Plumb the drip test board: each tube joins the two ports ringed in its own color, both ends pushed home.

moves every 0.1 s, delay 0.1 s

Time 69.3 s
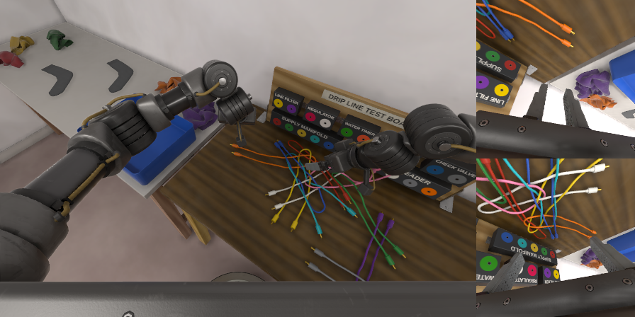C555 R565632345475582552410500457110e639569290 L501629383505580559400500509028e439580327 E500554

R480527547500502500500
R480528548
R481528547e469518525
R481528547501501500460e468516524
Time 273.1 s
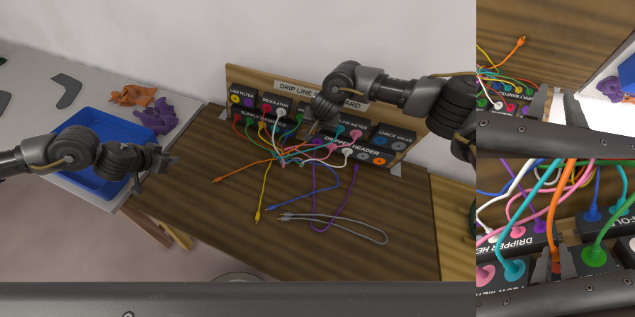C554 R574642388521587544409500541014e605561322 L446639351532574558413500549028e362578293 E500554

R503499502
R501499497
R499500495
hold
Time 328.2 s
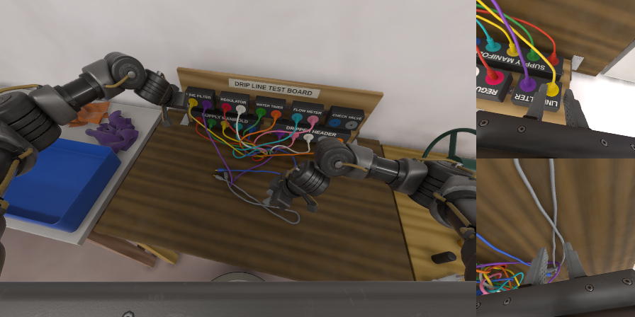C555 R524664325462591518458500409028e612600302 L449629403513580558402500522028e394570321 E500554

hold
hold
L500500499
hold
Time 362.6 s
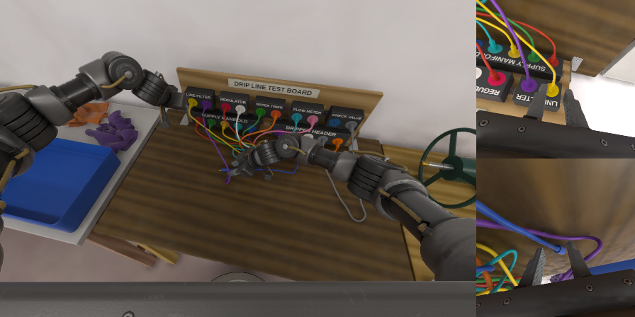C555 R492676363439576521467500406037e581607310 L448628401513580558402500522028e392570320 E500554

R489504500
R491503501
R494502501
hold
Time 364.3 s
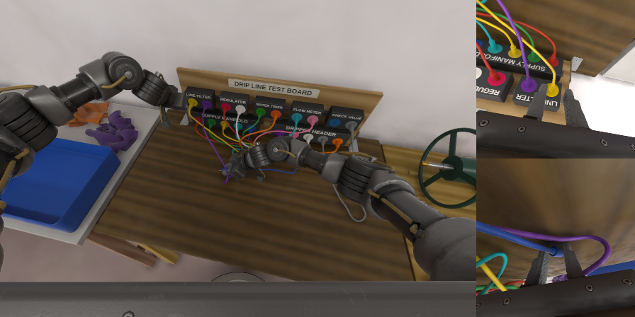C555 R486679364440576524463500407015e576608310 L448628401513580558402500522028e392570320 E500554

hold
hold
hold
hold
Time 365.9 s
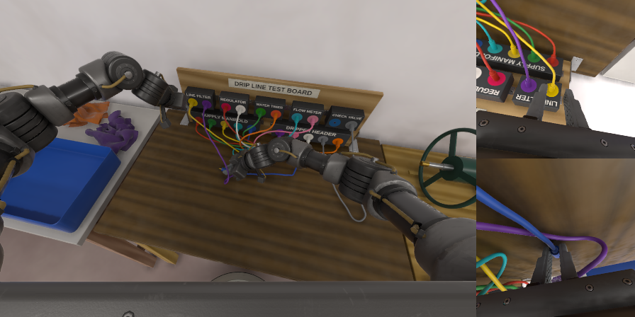C555 R488678362440576524463500407014e577608310 L448628401513580558402500522028e393570320 E500554

R542478476500500500500
R547472473500502500500
R546469475500503500500
R545467480500507501500e553486482
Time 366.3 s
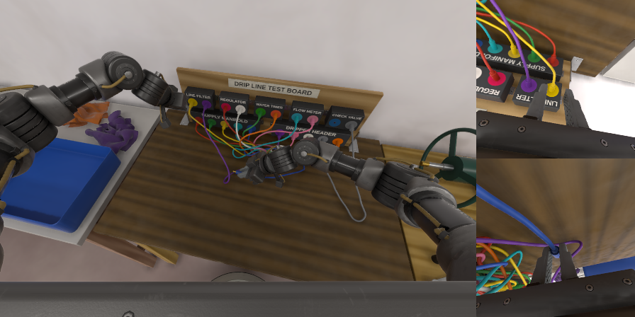C555 R504670353440576525461500408014e595607305 L448628401513580558402500522028e392570320 E500554

R546465484500511501500e551483481
R546464489500514501500
R547462492500516501500
R548463494501517501500
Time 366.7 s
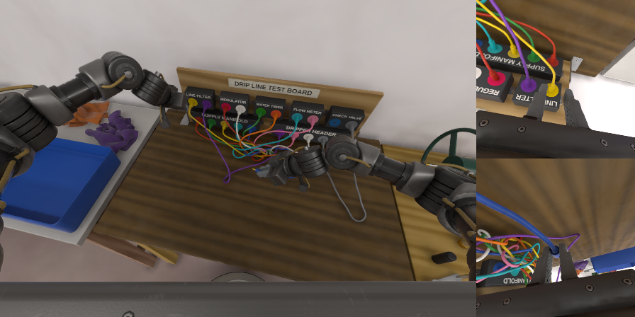C555 R524654347445575536446500416014e619599295 L448628401513580558402500522028e392570320 E500554

R548464496501519501500
R547469501501520501500
R546475505501521501500
R543482510501521501500
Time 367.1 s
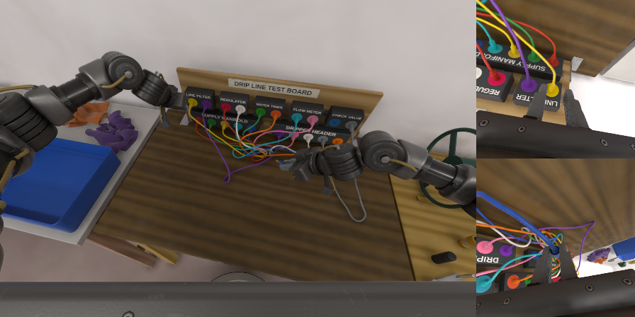C555 R542642347455574550426500433014e632591287 L448628401513580558402500522028e393570320 E500554

R540487514501521500500
R538490516500521500500e511486495
R537491517500521500500e510488497
R538492517501521500500e507488498
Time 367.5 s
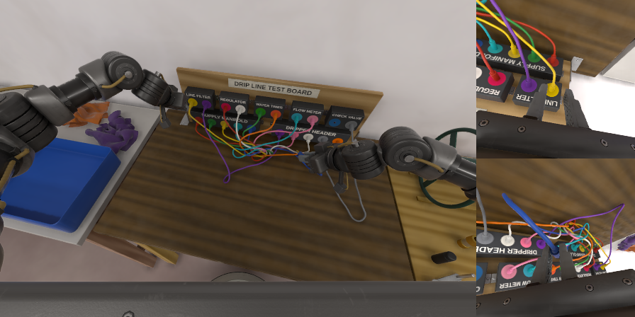C555 R558637352470573561410500456014e637586284 L448628401513580558402500522028e392570320 E500554

R537493517501521500500 L500500500
R537492517501521500500
R537492518501521500500
R537495520501521500500
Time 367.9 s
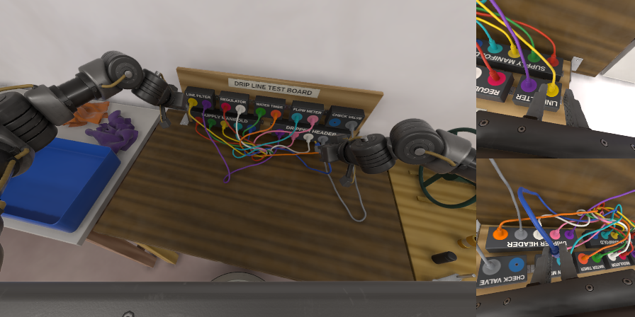C555 R572634359487572568402500482014e639583284 L448628401513580558402500522028e392570320 E500554

R536498524501521499500
R533503532501521499500
R530508538501521499500
R524512539500517500500
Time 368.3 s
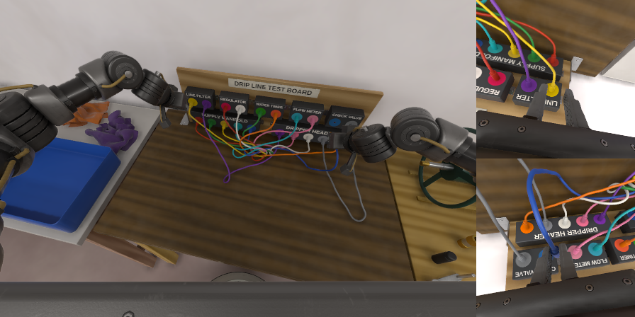C555 R584635368504572570400500506014e637582287 L448628401513580558402500522028e393570320 E500554

R518513534500513500500
R511511525500507500500e490503510
R506508516501503499500
R503504508
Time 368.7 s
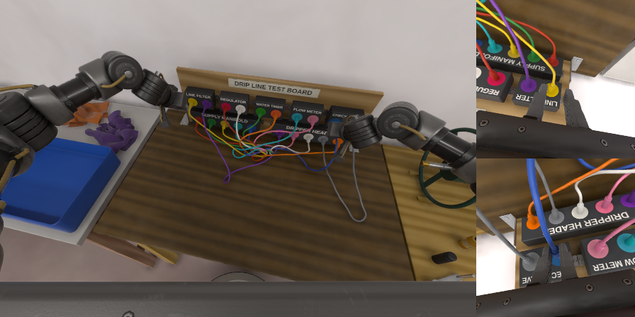C555 R590639380515572568402500522014e631585292 L448628401513580558402500522028e393570320 E500554

hold
hold
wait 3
R498500499
hold
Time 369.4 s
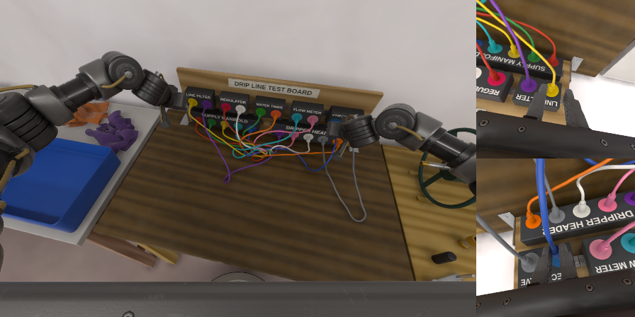C555 R591640381516571568402500522014e631585293 L448628401513580558402500522028e393570320 E500554

hold
R500500500
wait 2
R501500503
R501500506
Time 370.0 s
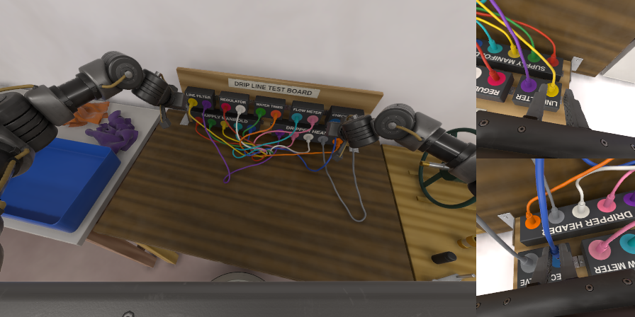C555 R590640381516571568402500522014e631585293 L448628401513580558402500522028e393570320 E500554

R501500508
R501500508
R502499508
R502499509
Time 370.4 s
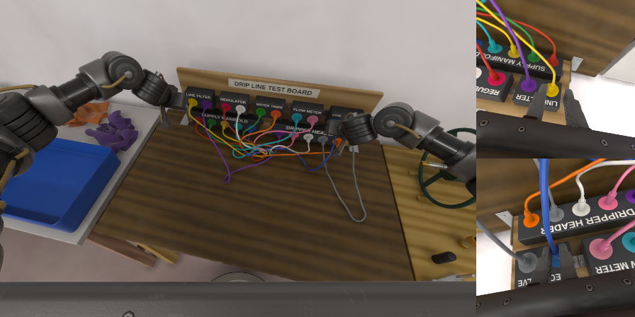C555 R591640384516571568402500522014e630585294 L448628401513580558402500522028e393570320 E500554

R502499506
hold
hold
hold
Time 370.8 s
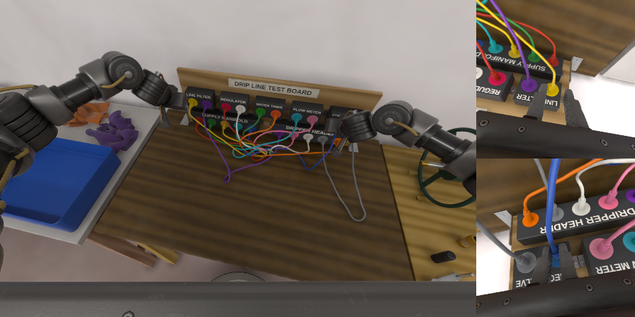C554 R591640386515572568402501521014e629585296 L448628401513580558402500522028e393570321 E500554

R502500505504501500500
R502500504506501499500
R502499505501501500500
R502498505494500501500
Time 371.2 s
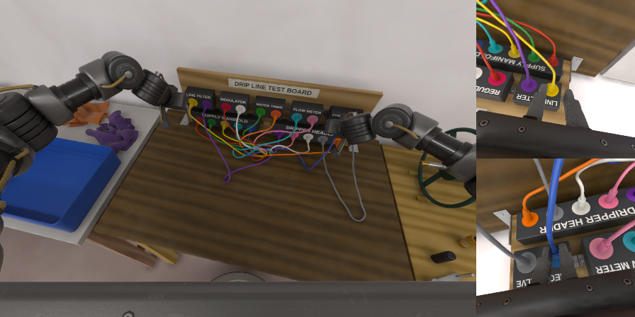C554 R591641386516570570402500522014e630586294 L448628401513580558402500522028e393570321 E500554

R502498507496500501500
R501500508503500500500
hold
hold
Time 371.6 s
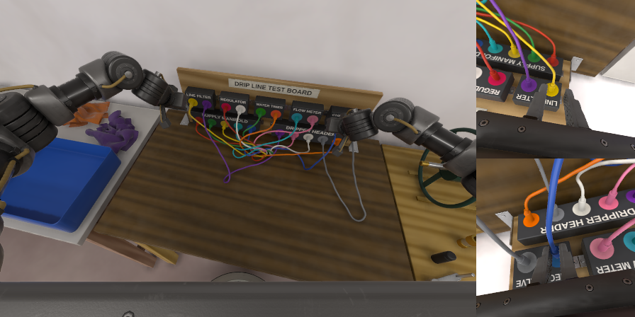C554 R591640386515573567402500522014e629586296 L448628401513580558402500522028e393570321 E500554

hold
hold
hold
R501499502
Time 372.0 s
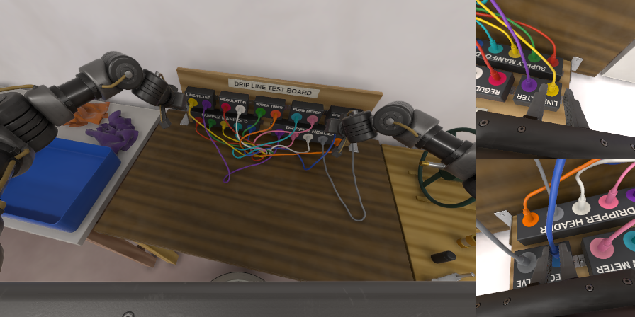C554 R591640386515572568402500522014e630586295 L448628401513580558402500522028e393570321 E500554

R500499497501501500500
R499500496
R499501497
R500499501
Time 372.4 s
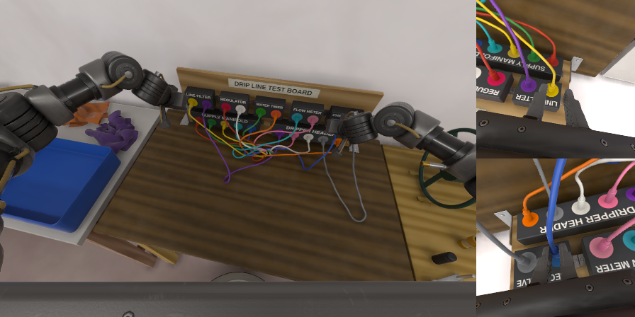C555 R591640384516571568403500522014e630586293 L448628401513580558402500522028e392570320 E500554

R501499504
R502499508
R502501509
R503500509500500500500
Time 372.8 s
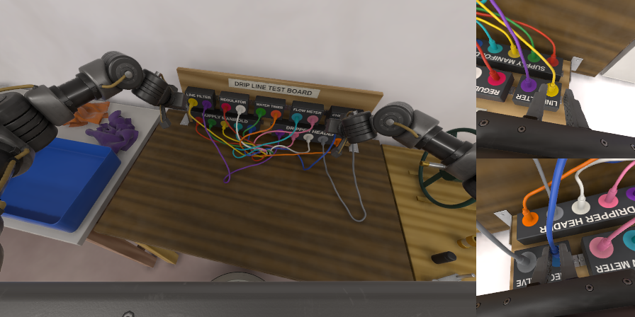C554 R591640385515572568402500522014e629586295 L448628401513580558402500522028e393570321 E500554

R503500509
hold
hold
R502499502
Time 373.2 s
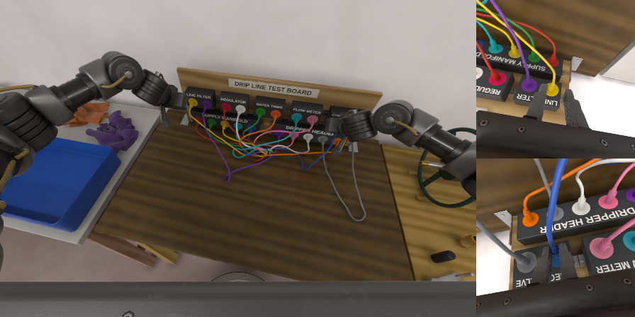C554 R591640386515572567402500521014e629586296 L448628402513580558402500522028e393570321 E500554

R501499496
R501499495
R500500496
R501499501
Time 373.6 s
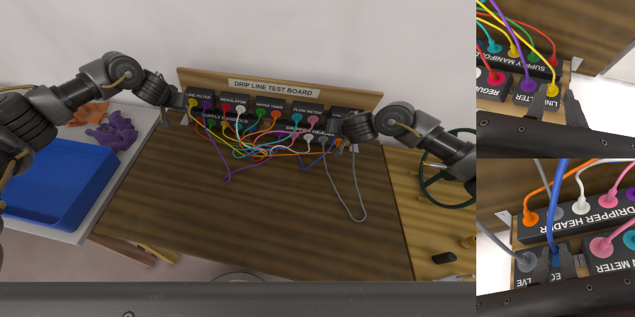C555 R591640384516572568403500522014e630586293 L448628401513580558402500522028e392570319 E500554

R501499504
R502500508
R502500509e498496505
R501500507
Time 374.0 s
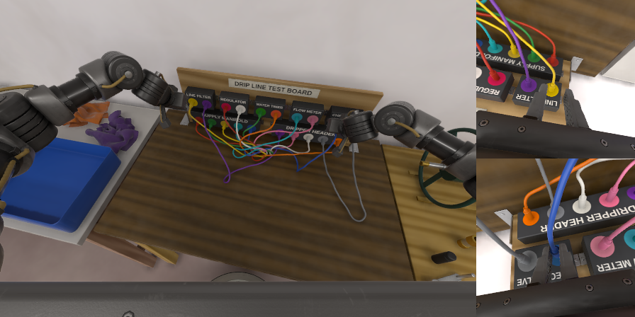C555 R592640386516572568403500522014e629586295 L448628401513580558402500522028e393570320 E500554

hold
hold
hold
R501500507501500500500
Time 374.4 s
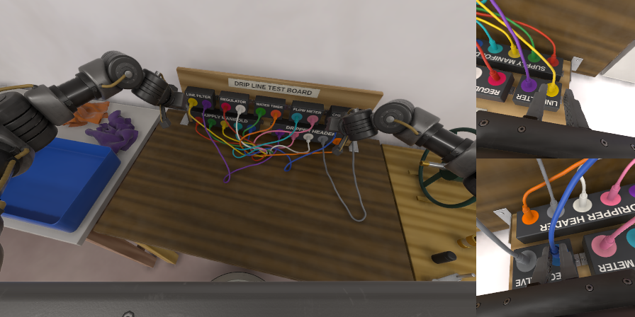C555 R592640387516572568403500522014e629585295 L448628401513580558402500522028e393570320 E500554

R502500510502500500500
R503500513
R503500515503500499500
R503500515
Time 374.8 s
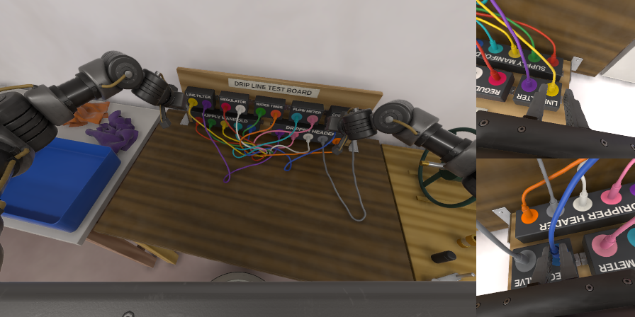C554 R592640389515571568402500522014e629585297 L448627402513580558402500522028e393570321 E500554

hold
hold
hold
R501500504
R499500499
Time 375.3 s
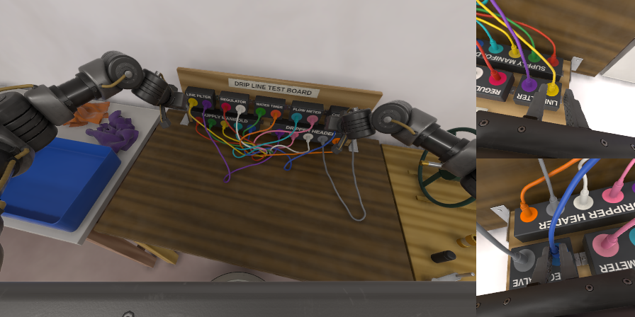C554 R593640389516571569402501522014e629586297 L448627402513580558402500522028e393570321 E500554

R498500498
hold
hold
R498499498
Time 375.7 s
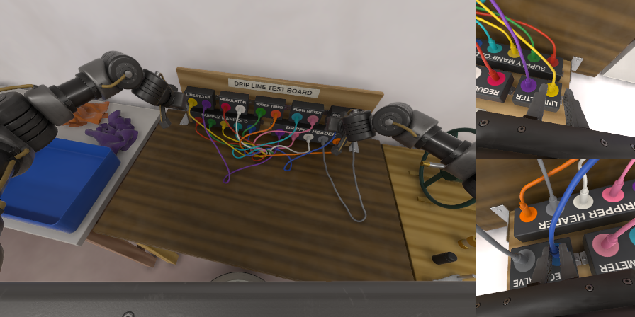C555 R592640388517570570403501523014e629586295 L448628401513580558402500522028e392570320 E500554

R498499497
hold
hold
hold
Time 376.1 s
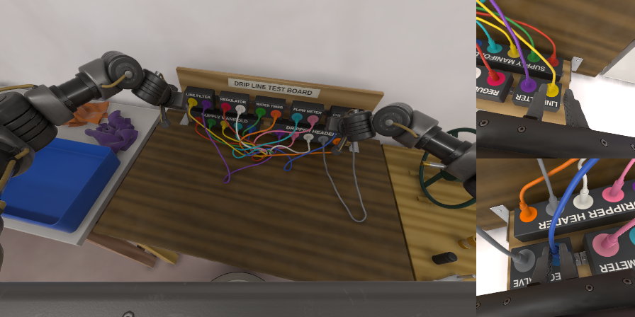C555 R592640388517569570403500523014e629586294 L448628401513580558402500522028e392570320 E500554

R500498498500500500500
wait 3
R499499498500500500515
R499499497
R498499496
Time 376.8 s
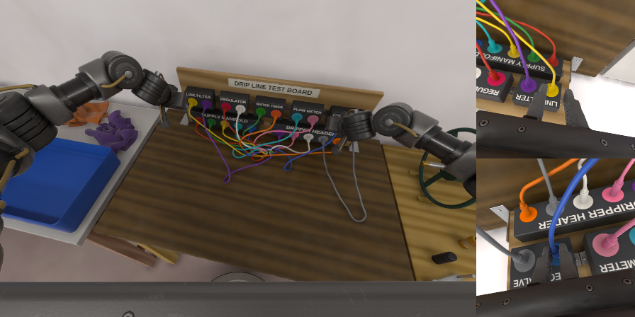C555 R592640388516570570403500523014e629586294 L448628401513580558402500522028e392570320 E500554

hold
R499497496
R499491492
R496483482
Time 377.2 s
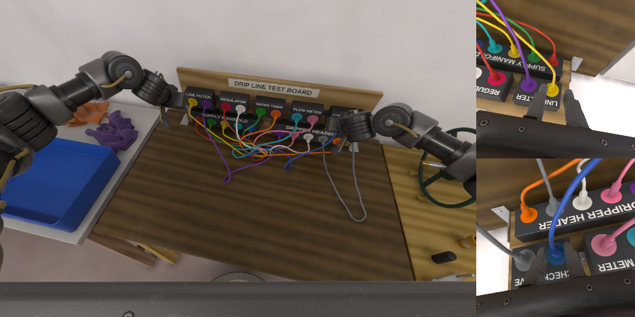C555 R592639387516570570403500522028e630586294 L448628401513580558402500522028e393570320 E500554

R493477469
R492474458500498500500
R495475452500495500500e517486487
R500478450500491500500
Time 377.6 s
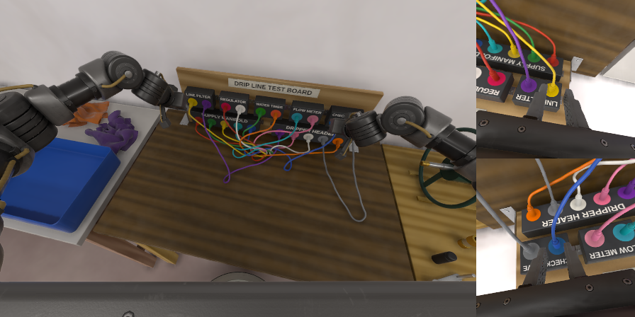C555 R589631374515569571402500521028e634583291 L448628401513580558402500522028e393570320 E500554

R506481452499486500500
R510483456499484500500
R510486463499485500500
R507489472500488501500
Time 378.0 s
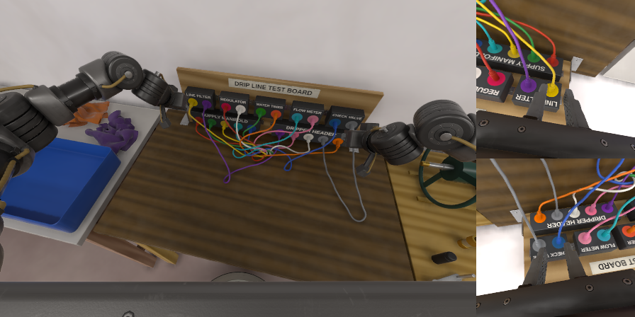C555 R591624359505570572400500506028e644577280 L448628401513580558402500522028e393570320 E500554

R504492481500491501500
R502495489500494500500
R501498495
hold
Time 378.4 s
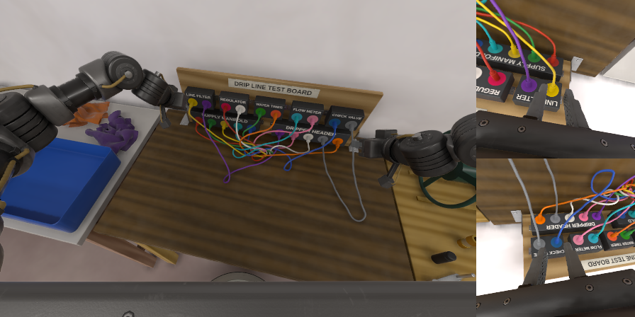C555 R593621350495570572400500493028e651571267 L448628401513580558402500522028e393570320 E500554

hold
hold
hold
L501500497499503500500
L503500494498507500500
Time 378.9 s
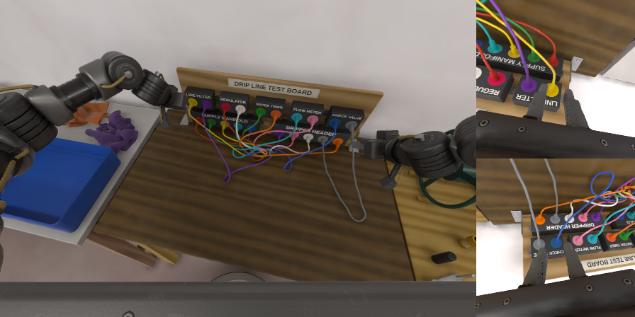C555 R593621350495570572400500493028e651571267 L448628401513580558402500522028e393570320 E500554

L504500490496511501500
L505501487496515501500
L506501484495517502500
L506502484495517502500
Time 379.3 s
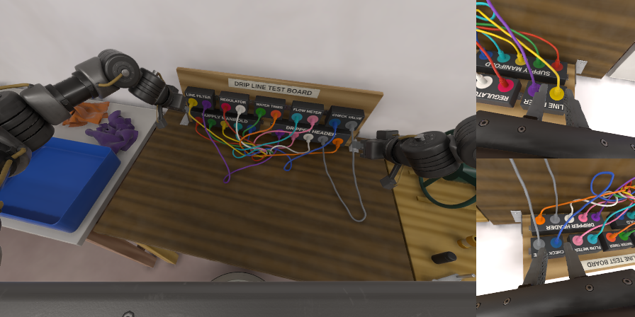C555 R593621350495570572400500493028e651571267 L450628398519583553406500534028e391569319 E500554

L506501484495516502500
L506502485495516502500
L505501487496515502500
L504500490497512502500
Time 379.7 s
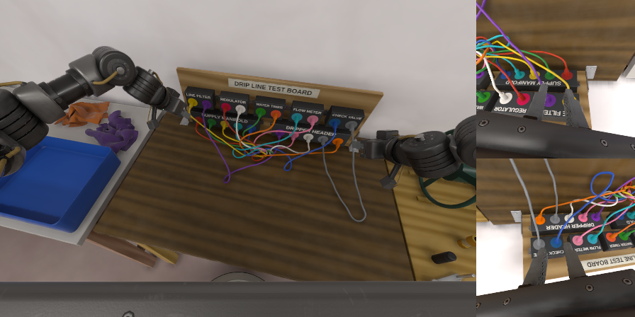C555 R593621350495570572400500493028e651571267 L452629391528587541418500557028e390567319 E500554

L503500492498508502500
L502500494499505501500
hold
L500501499
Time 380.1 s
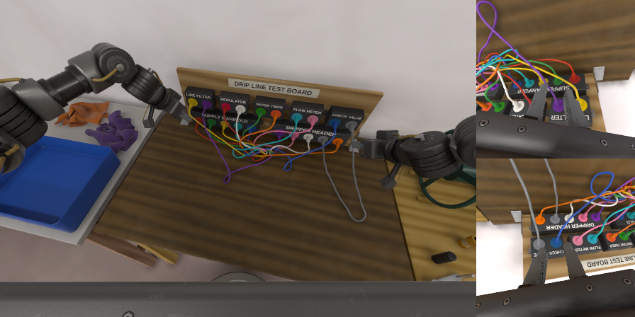C555 R593621350495570572400500493028e651571267 L453629388530588536424500565028e390566319 E500554

hold
hold
hold
hold
